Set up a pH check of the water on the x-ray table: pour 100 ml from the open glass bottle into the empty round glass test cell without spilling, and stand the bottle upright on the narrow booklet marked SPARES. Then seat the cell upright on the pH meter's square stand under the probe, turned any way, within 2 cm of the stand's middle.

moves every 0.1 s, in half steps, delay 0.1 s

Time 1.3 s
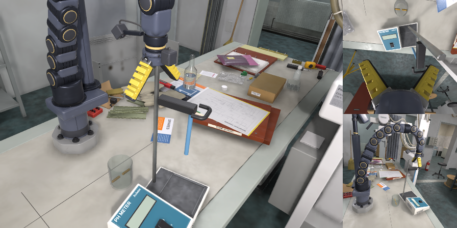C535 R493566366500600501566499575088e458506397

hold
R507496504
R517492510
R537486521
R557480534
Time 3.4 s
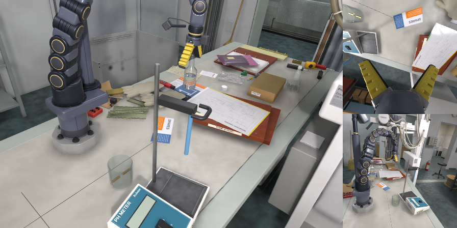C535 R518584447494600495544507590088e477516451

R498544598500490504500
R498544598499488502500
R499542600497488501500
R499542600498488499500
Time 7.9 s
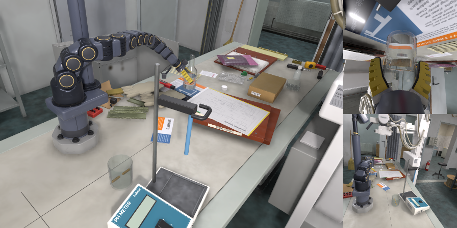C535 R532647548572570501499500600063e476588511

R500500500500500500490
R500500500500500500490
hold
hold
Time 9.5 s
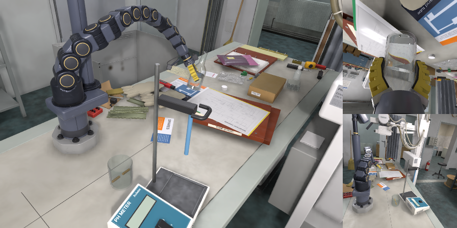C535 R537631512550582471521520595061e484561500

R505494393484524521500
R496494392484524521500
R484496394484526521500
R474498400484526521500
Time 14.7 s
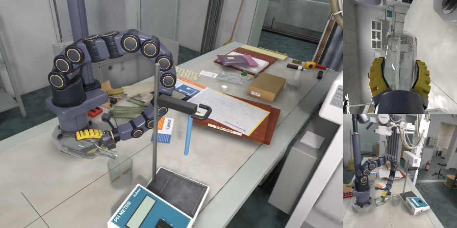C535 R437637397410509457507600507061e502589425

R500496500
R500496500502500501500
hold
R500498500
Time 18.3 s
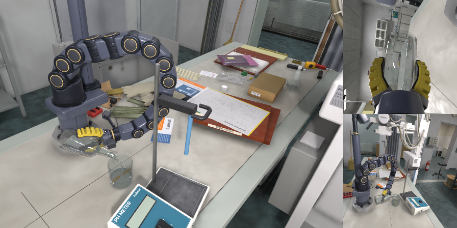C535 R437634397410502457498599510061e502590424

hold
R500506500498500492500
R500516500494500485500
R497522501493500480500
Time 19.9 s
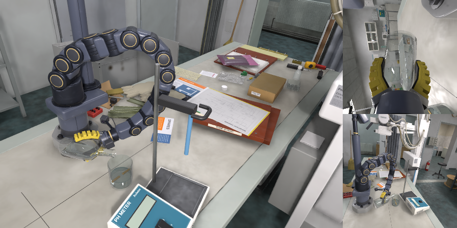C535 R436640397412519456521598501061e500587427

hold
hold
hold
hold
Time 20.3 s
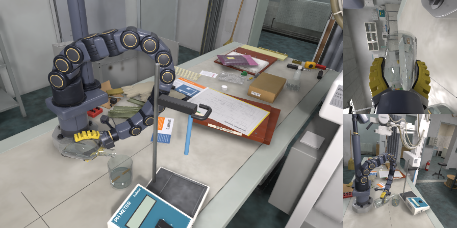C535 R436640397412519456521598501061e500587427

R509498505499500497500
R520494509498500492500
R532490516496498486500
R545486523495498481500e503452527
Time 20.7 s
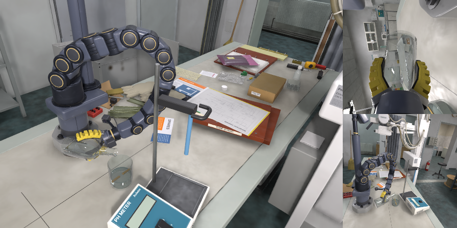C535 R439639398413523456525597500061e501583431

R559482529491498474500e501438531
R568478534489498471500e498432540
R574478540488498468500e495432550
R577480543489500466500e491438552
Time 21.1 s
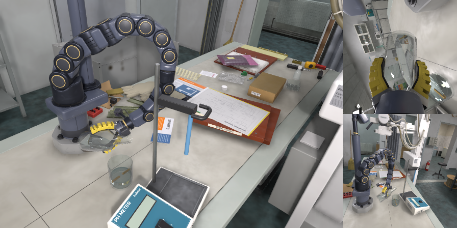C535 R453635405420536452544590495061e500568439

R576482545490498465500e488442553
R573484546490498465500
R571486549489498466500
R567488552489498466500
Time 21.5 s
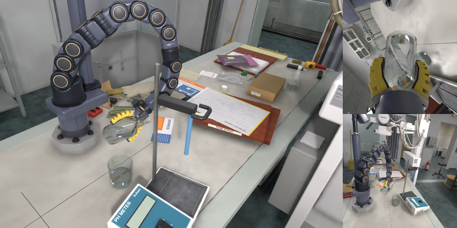C535 R469631415433552448566574489061e498557451

R565492555489498466500
R562494558489498466500
R557498562490498465500
R554504567490498465500
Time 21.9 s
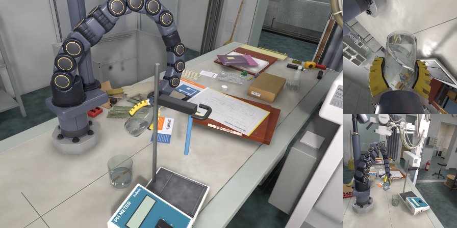C535 R483630428449563442583553484061e493553465

R547510572490498465500
R540514575490498465500
R538516579490498465500
R534520581489500466500
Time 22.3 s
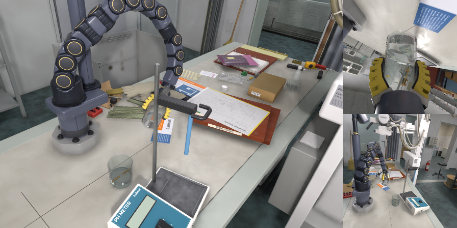C535 R494632444468569435595527482061e487555480

R531524575490500469500
R529526567493498471500
R518534545495498481500
R511542522497500489500
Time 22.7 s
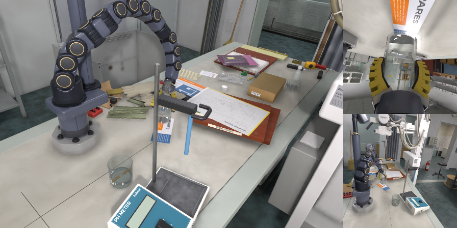C535 R500638460485570430598504482061e484563490

R506538506
R502528501
R499522497
R501518498
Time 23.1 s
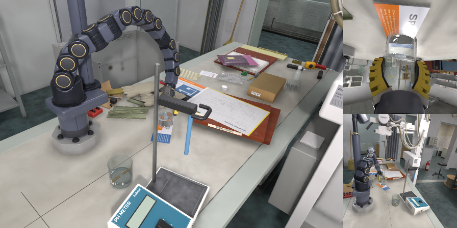C535 R501646461486570430598501482061e486570490

R500510500
hold
hold
R500504500502500501521
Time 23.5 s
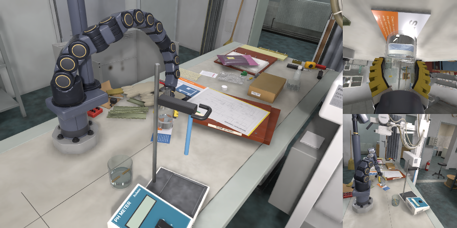C535 R501648461487569429598500482061e486571490

hold
R499502497
hold
R500494504
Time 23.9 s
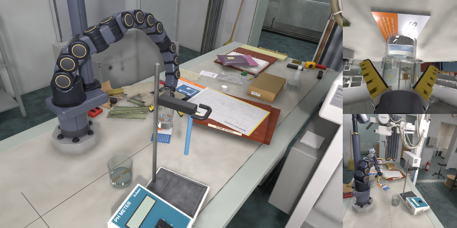C535 R501648461486570430598500482088e486571490

R501486510
R504476521
R506462533498500499500
R509452542
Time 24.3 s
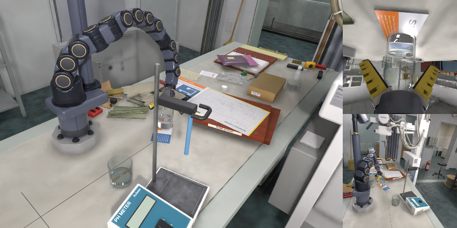C535 R502644464486570429598501481088e485567491

R509450544
R507458536
R504472525
R503484515
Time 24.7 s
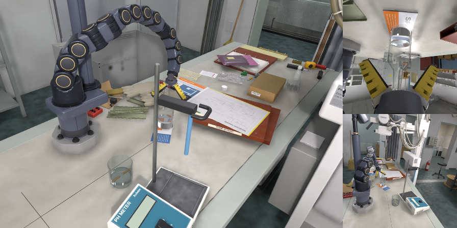C535 R503634473487569429598500482088e483562493

hold
hold
hold
R498490492501504498500
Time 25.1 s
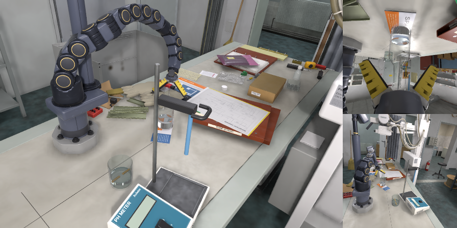C535 R504633474487569429598500482088e483562494

R497474480502510497500
R496454466502520497500
R493436455503526495500
R490426444504530493500e500424459
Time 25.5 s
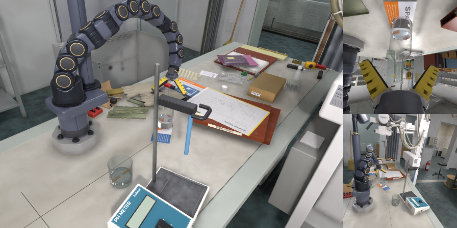C535 R503625468481571432596498471088e483552489

R488424436502534492500e502422448
R485430429501532494500
R482438421503528495500
R476456413502524497500
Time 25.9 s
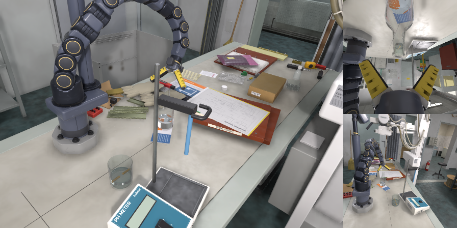C535 R500610454469574440586494449088e482536476

R469476409499518497500
R464496409
R462516409499502502500
R461534414498496503500
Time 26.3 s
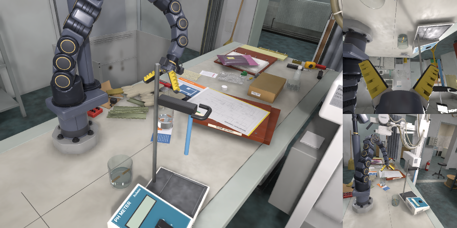C535 R492606434464575444580493440088e480532465

R462548421497490505500
R462558428497486505500e513540477
R464564434497482505500
R464570438499480506500
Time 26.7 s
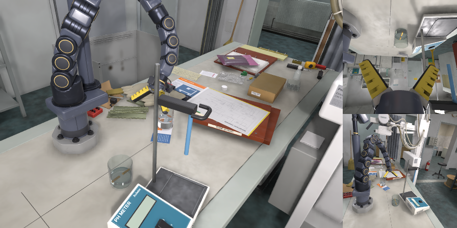C535 R483618416466572440584495446088e482541460

R465572439499480506500
R467570445497480505500
R469562453497482505500
R477546467498486503500
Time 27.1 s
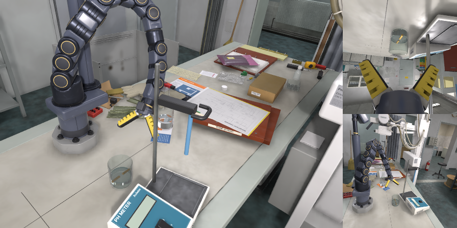C535 R476633403472569434592499460088e486559460

R487528479499492502500
R492514489499496502500
hold
hold
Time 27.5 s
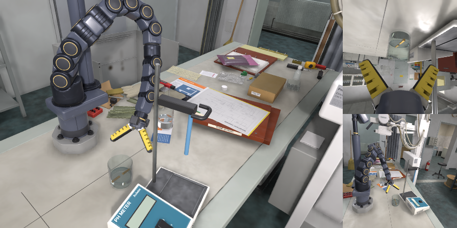C535 R473639399474568431594500465088e486564460

hold
R506490510505500498500
R512480523511502497500
R523466541519502495500
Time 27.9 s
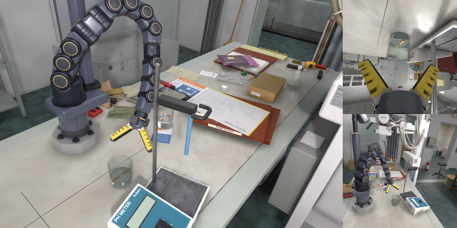C535 R474637401475570433594500465088e485559459

R533452555525504493500
R536444566529504493500
R539444573530502492500e472402461
R542446576528502491500e473418466
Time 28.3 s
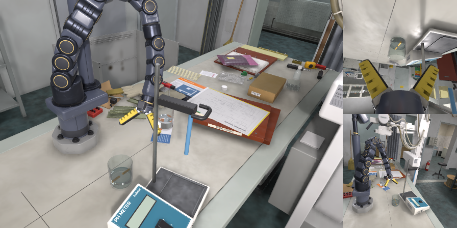C535 R481627414477583449593503463088e480538453

R543448579527502492500e477436480
R541454583522500494500e483452497
R540462587516498495500
R540472592508496498500
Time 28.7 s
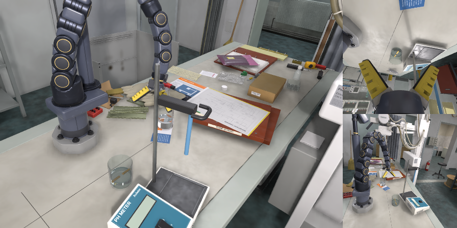C535 R490616432483592465593503464088e476526452

R541482594501492498500
R536500594490490501500
R536516594483486502500
R529534592477484503500
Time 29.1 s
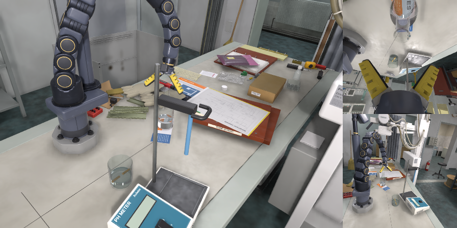C535 R499613453485591462595503470088e479531470

R520550587473482503500
R511568578471480502500
R506578567471480502500
R499582555474482501500
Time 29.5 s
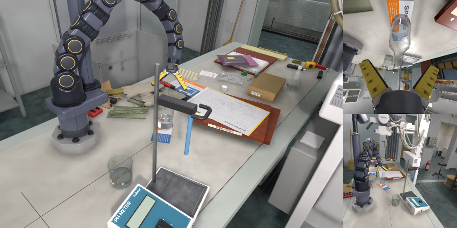C535 R503626471490581442599500483088e481551492

R494578543478484502500
R493560528485488503500
R497538517490492501500
R499518506
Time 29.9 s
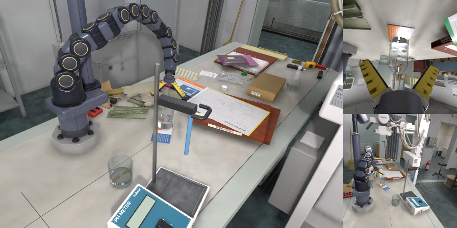C535 R502640479496570429600500494088e481567500

hold
R500500500500500500500
hold
hold
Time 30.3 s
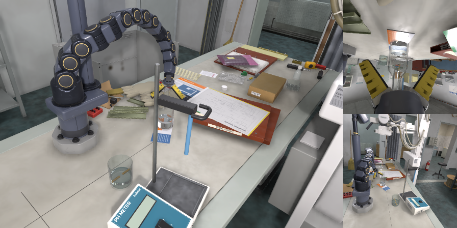C535 R502642480496569428600500495088e481568500

R499502493
R499506486
R497512473
R496516463
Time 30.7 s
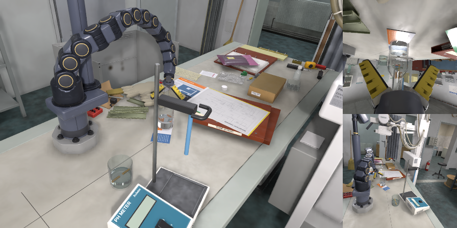C535 R502643478496569428600500495088e481568499

R496518454
R495518447
R496514450
R497508457
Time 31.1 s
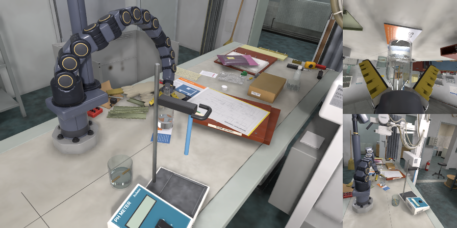C535 R501647467496569428600500495088e482569495

R501504470
R498502478
R499502490
hold
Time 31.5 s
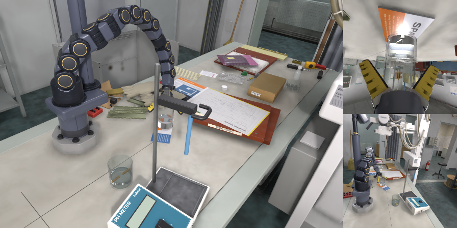C535 R501648461496569428600500495088e482569493

R502500501500500500460
R502500501500500500460
R500500500500500500460
hold
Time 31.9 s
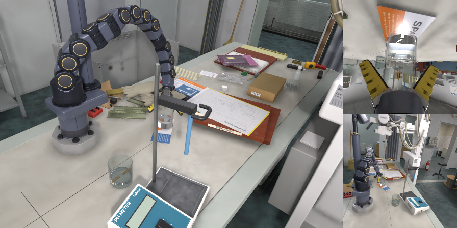C535 R501648461496569428600500495088e482569493

hold
R499500502500500500460
R500500500500500500490
R500500500500500500490
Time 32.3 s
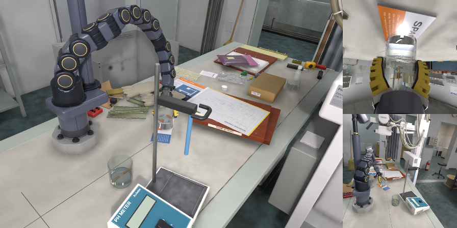C535 R501648461496569428600500495062e482570493

R500500500500500500490
R500500500500500500490
hold
hold
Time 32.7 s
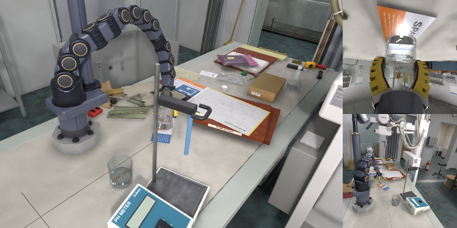C535 R501648461496569428600500495062e482570493

hold
hold
R500488500
R500474500
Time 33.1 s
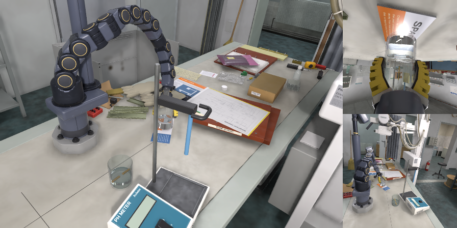C535 R501648461496569428600500495061e482569493

R499454497501500503500e497458498
R494440490500500504500e496444491
R482442471501502514500
R470454451503506527500
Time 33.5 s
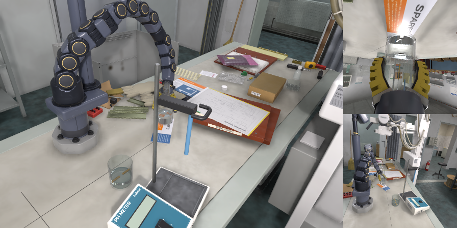C535 R500637459494570429600503495061e481558491

R464476441505506532500
R460492436505506535500
R458500435505506535500
R459500438505506535500
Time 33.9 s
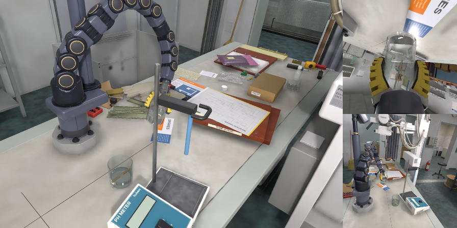C535 R491633446473569432596528491061e487554479

R455500438505506535500
R450502438505504535500
R445502439505504535500
R442502440505506535500e529522436
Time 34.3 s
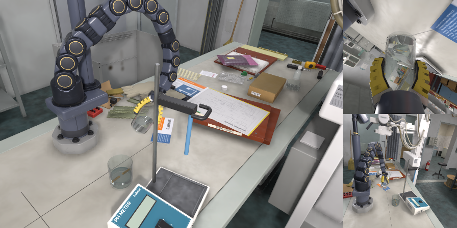C535 R481634432453562437584553489061e494557467

R439504441505506535500e526528434
R437504441505504535500e520532440
R434502442505504535500e516536443
R431504443505504535500e516542440
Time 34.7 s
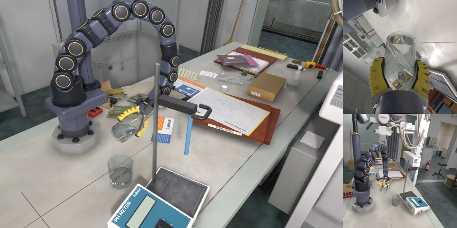C535 R467635419436549441566574489061e499564453

R428504445505504535500
R425504446505504535500
R428506445505504535500
R427506447505504535500
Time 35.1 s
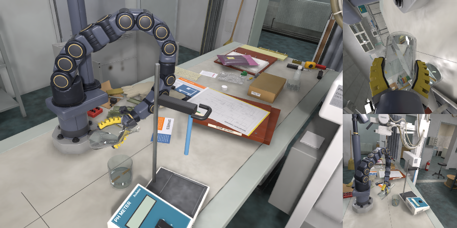C535 R451637406423532446544590491061e501576440

R433504455504504530500
R445502462503502523500
R462500474502502517500
R478500483501502510500
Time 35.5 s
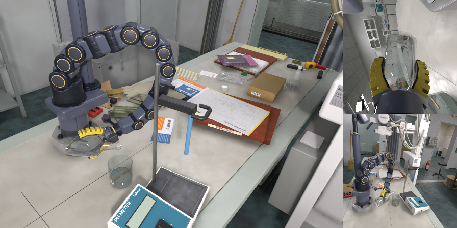C535 R437638397416517449523597494061e500587430

R491500492502500505500
hold
hold
hold
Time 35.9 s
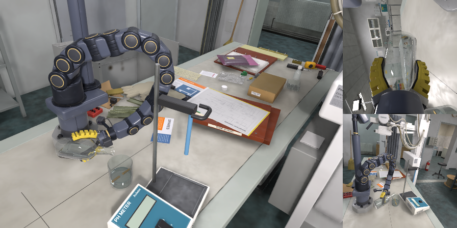C535 R435638395415515449520598495061e500589429

hold
hold
hold
hold
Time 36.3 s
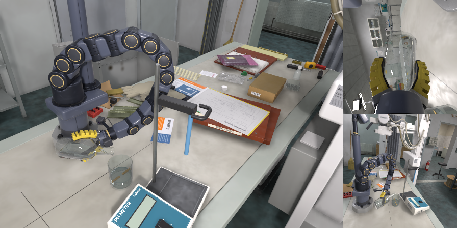C535 R435638395415515449520598495061e500589429

hold
hold
hold
R501498498502500505500
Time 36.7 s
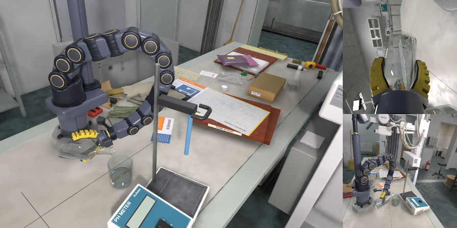C535 R435638395415515449520598495061e500589429

R502496497503500511500
R504494497503500515500
R504494497504500518500
R503490499505500519500
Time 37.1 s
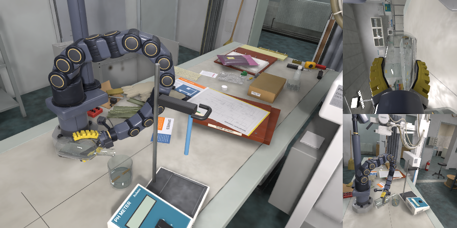C535 R436637395414508450511599497061e501592427

R503484499505500519500
R504486497505500516500
R503486499504500514500
R500490500502500508500
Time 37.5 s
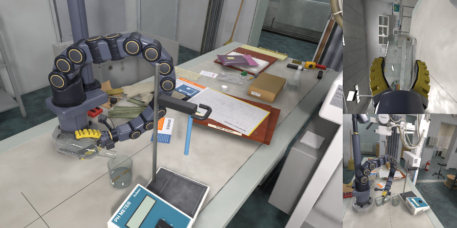C535 R436635395414498450498600501061e502593426

R500496500
Re499500493
R500498500500500500500
hold
